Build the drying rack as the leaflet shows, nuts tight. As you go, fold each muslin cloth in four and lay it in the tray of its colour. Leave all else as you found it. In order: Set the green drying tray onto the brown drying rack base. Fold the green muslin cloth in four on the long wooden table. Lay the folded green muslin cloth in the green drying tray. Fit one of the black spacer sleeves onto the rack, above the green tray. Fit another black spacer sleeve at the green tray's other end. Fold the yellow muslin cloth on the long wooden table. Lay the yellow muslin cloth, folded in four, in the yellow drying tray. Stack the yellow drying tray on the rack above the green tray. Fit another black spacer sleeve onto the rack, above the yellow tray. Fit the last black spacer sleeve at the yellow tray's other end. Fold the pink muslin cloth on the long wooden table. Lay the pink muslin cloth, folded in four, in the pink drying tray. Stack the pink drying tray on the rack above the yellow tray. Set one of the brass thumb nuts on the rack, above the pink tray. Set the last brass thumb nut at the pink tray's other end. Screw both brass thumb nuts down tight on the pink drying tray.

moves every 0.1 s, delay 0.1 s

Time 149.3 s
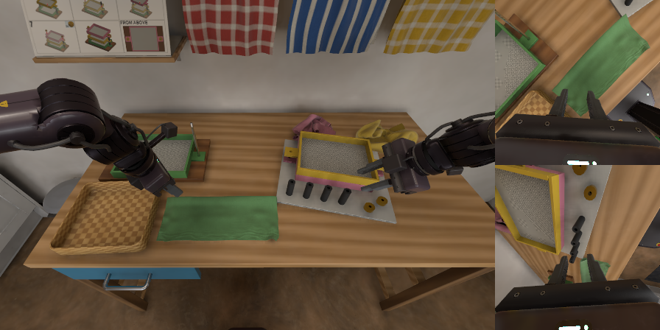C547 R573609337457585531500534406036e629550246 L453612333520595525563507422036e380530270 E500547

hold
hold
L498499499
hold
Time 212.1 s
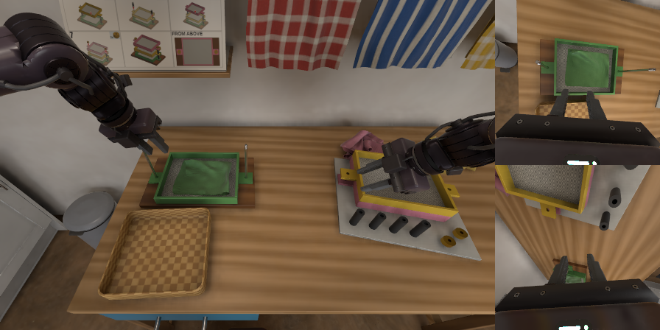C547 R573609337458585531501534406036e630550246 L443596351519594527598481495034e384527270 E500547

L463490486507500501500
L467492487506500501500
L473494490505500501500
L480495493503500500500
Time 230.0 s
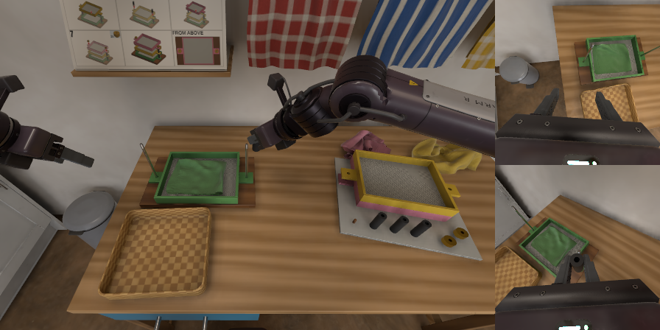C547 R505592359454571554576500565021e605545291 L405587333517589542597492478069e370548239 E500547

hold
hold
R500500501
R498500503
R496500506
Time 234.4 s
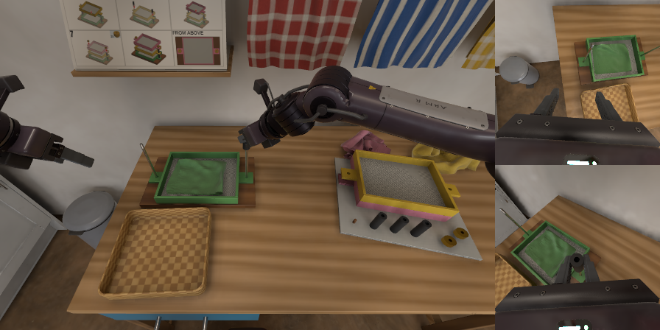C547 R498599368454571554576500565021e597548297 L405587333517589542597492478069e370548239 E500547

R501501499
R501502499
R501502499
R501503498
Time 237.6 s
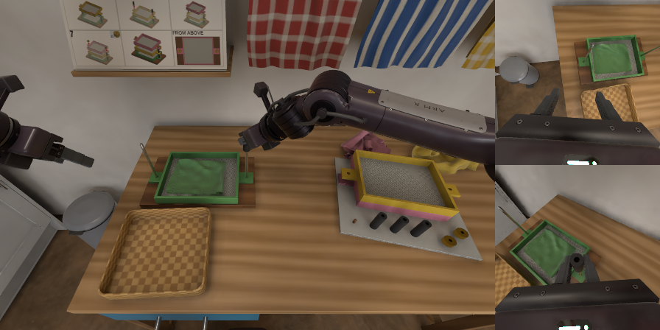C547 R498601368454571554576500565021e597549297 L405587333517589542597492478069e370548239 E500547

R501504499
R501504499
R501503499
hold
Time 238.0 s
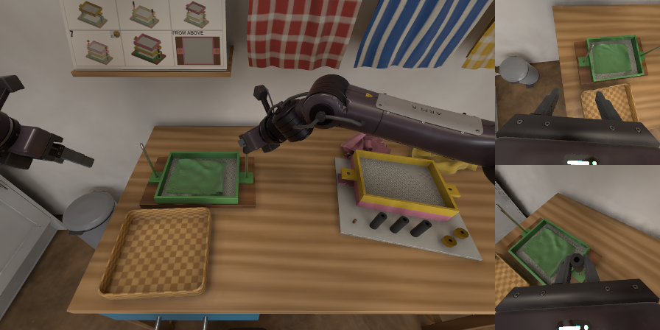C547 R498603368454571554576500565021e597550297 L405587333517589542597492478069e370548239 E500547

R501500499
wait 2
R501503499
R501507499
R501511499
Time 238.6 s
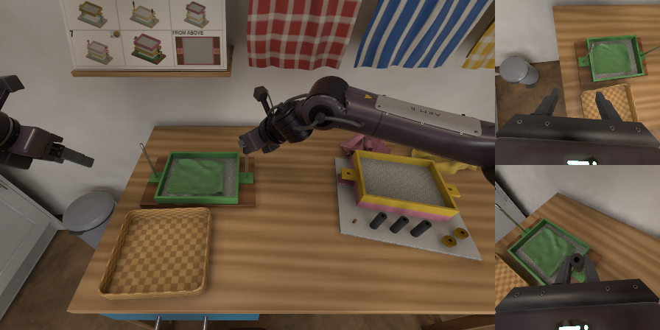C547 R498604368454571554576500565021e597550297 L405587333517589542597492478069e370548239 E500547

R501514499
R501516498
R502518498e500505501
R501517499
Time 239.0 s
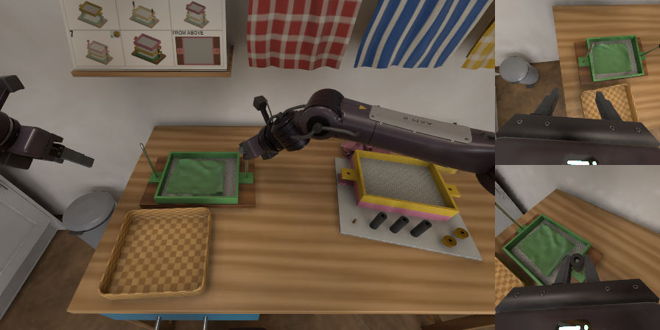C547 R498610368454571554576500565021e597553297 L405587333517589542597492478069e370548239 E500547

R501515499
R501512499
R501508499
R501504498
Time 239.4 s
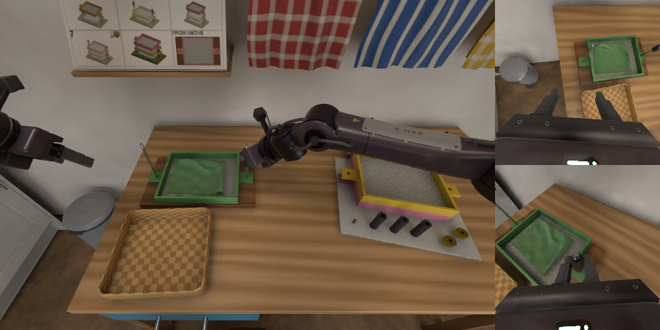C547 R498617368454571554576500565021e597555297 L405587333517589542597492478069e370548239 E500547

hold
R501499499
hold
R501499499
R501503499
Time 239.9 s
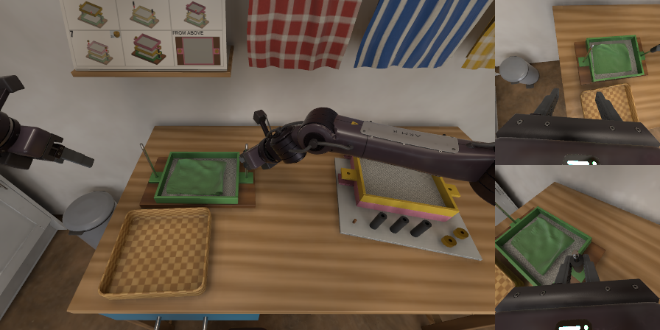C547 R498618368454571554576500565021e597556297 L405587333517589542597492478069e370548239 E500547

R501508499
R501513499
R501516499
R501517499
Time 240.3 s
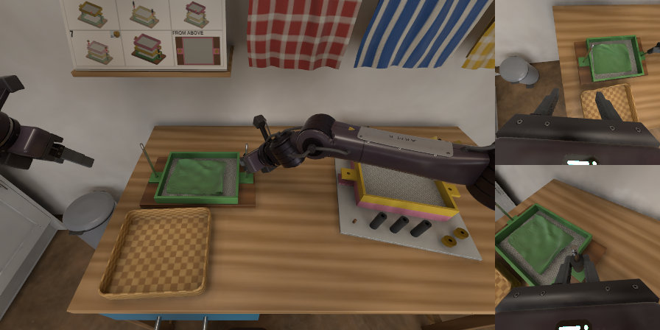C547 R498623368454571554576500565021e597558297 L405587333517589542597492478069e370548239 E500547

R501517499
R501514499
R501510498
R501504499
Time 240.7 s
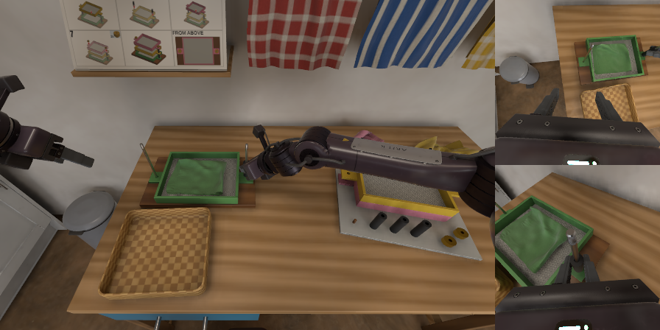C547 R498630368454571554576500565021e596561297 L405587333517589542597492478069e370548239 E500547

R501501499
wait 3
R501500499
R501502499
R501503499
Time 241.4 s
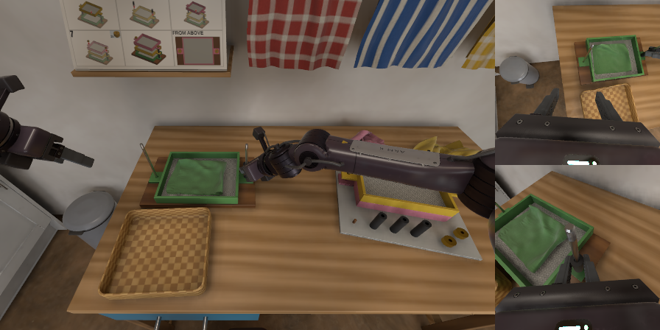C547 R498631368454571554576500565021e596562297 L405587333517589542597492478069e370548239 E500547

R501503499
R501503499
R501502499
R501501498
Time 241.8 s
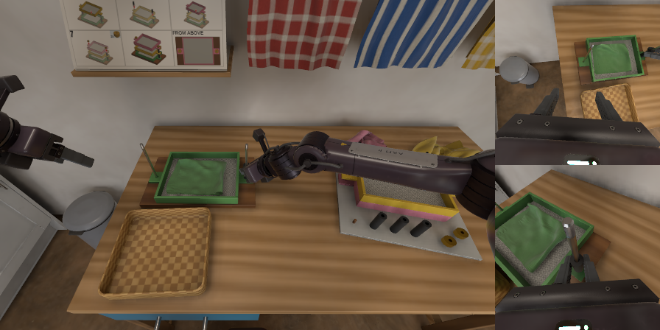C547 R498633368454571554576500565021e595563297 L405587333517589542597492478069e370548239 E500547

hold
hold
R501501499
hold
R501501499500500500511
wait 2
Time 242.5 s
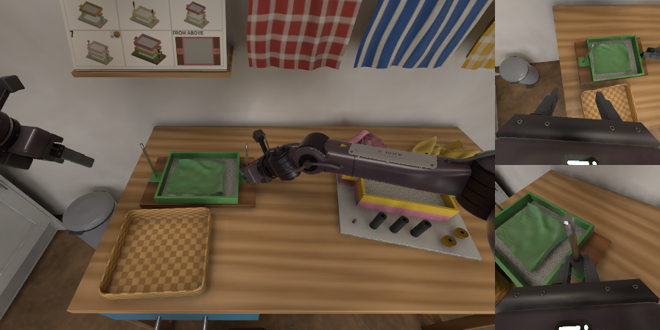C547 R498633368454571554576500565021e596563297 L405587333517589542597492478069e370548239 E500547

hold
hold
hold
R501498499
hold
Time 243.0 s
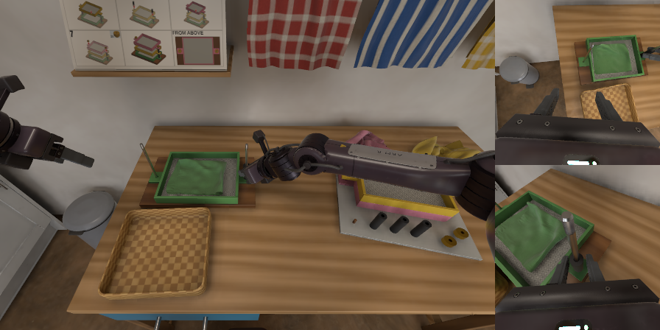C547 R498634368454571554576500565032e595563297 L405587333517589542597492478069e370548239 E500547

hold
hold
R503496497
R505493495
R507490493
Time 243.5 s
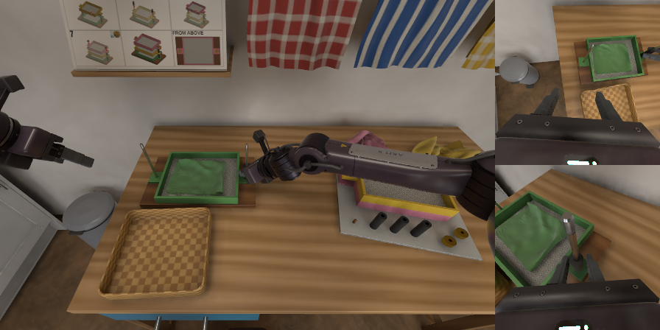C547 R498633368454571554576500565032e596563297 L405587333517589542597492478069e370548239 E500547

R508489491
R508488490
R507488490
R507490492
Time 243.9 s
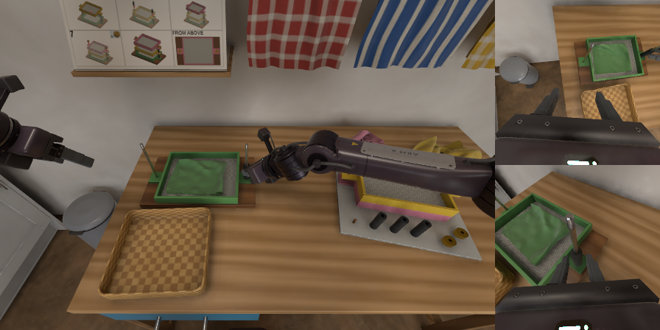C547 R501629364454571554576500565032e600561294 L405587333517589542597492478069e370548239 E500547

R505492494
hold
hold
R501500499
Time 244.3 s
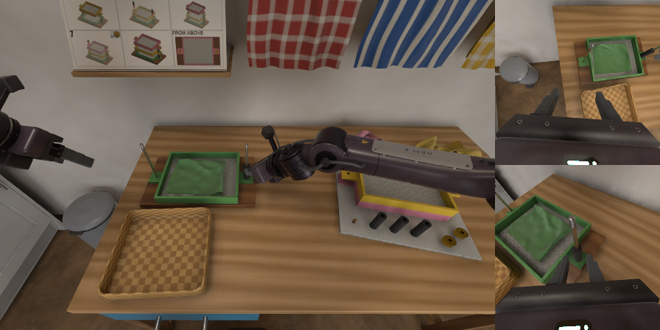C547 R503625362454571554576500565032e602560293 L405587333517589542597492478069e370548239 E500547

hold
R502499498
R508496495500502500500
R516494491500505500500
R525491487501508499500
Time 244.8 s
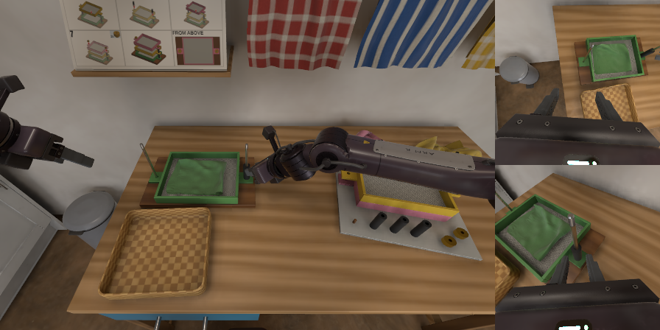C547 R505625361455571554577500564032e604559292 L405587333517589542597492478069e370548239 E500547

R532489484501510499500
R537487482501512499500e521492480
R539486481500513499500e519490479
R540486480500514499500e519492478
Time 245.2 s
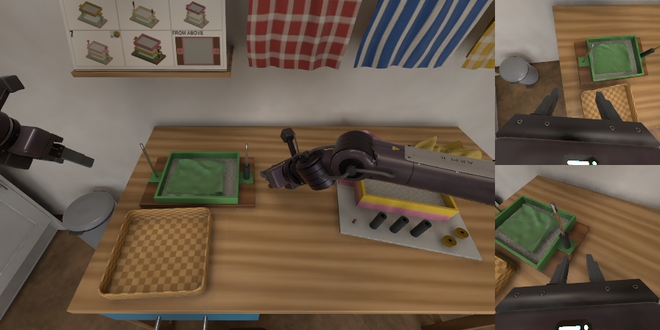C547 R515621356463571560584499554032e612557284 L405587333517589542597492478069e370548239 E500547

R541487480501514499503e519492476
R541488479501513499500
R541489479500513499500
R542494480500513500500
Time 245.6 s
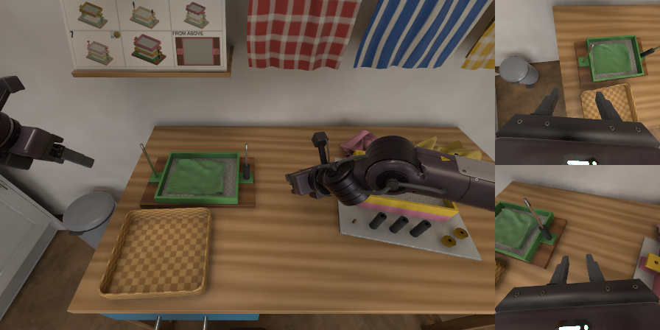C547 R535615346478570568594497533035e621553273 L405587333517589542597492478069e370548239 E500547

R543500482500513500500
R544505482499514501500
R544506482500513501500
R544507481500513500500
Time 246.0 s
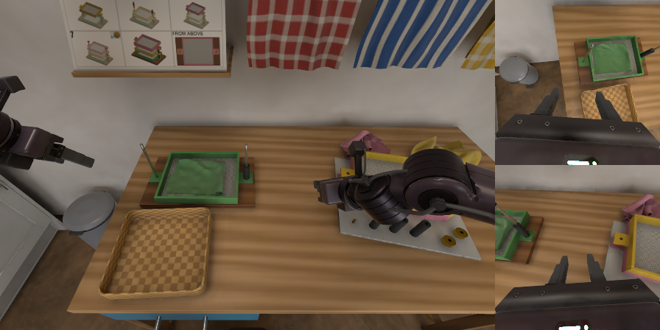C547 R553614338492571570599498514035e628553258 L405587333517589542597492478069e369548239 E500547

R543507481500513501500
R543507481500513501500
R543507482500513501500
R541508483500512501500
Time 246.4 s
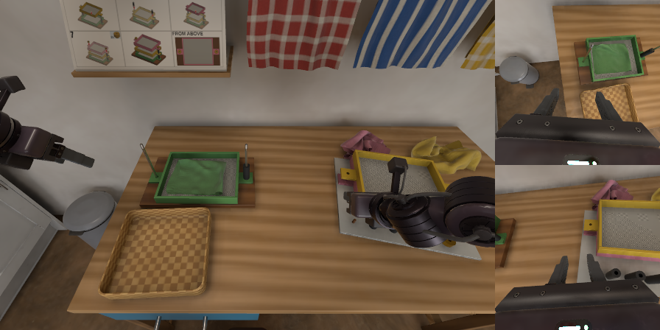C547 R573618331505571571600499494035e632553238 L405587333517589542597492478069e369548239 E500547

R537510484500510501500
R528513487500506500500e496499471
R519515491
R512513495
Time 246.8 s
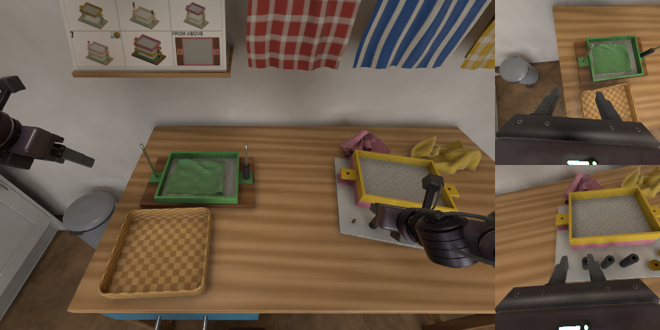C547 R588622324514571569598500480035e631552222 L405587334517589542597492478069e369548240 E500547

R508510496500500500500
R504505498
R502501499
hold
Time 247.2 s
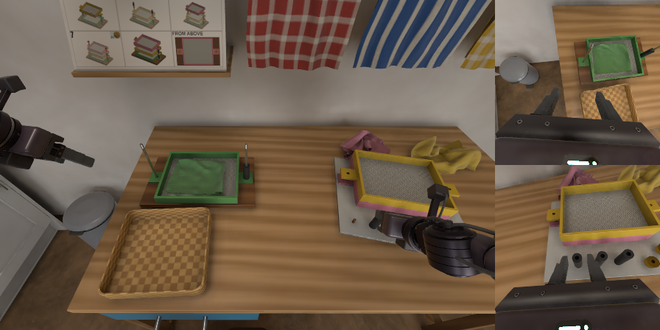C547 R592627323515571569598500479035e630551218 L405587334517589542597492478069e369548240 E500547

hold
hold
hold
R499499499
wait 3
